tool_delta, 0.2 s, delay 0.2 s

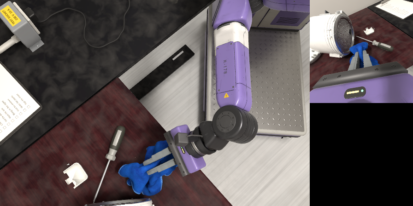R -7 758 29, -69 66 -30, -40 0 92, 14. Camera 1603, 0 97 26, 100 0 0

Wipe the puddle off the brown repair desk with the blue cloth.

R574521451500500500493
